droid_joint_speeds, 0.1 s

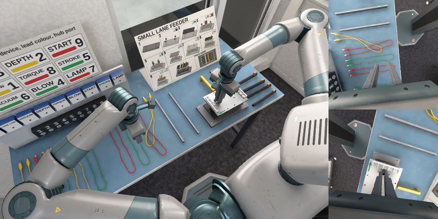R joints 106 40 -102 131 -82 81 -9, 450 -158 971, 0 0 -100, 99 14 0, 8. L joints 106 58 -90 130 105 -95 -17, 450 277 1039, 0 0 -100, -100 0 0, 32. Torso joints 673. Base. Camera 96 315 1775, 47 -23 -85, -50 -87 -4

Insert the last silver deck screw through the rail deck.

[0.07, -0.03, -0.11, 0.03, 0.00, -0.10, 1.98, 1.00, -0.02, 0.00, -0.01, 0.01, -0.02, 0.01, 0.00, 0.75, 0.009, 0.000, 0.000, 0.00]
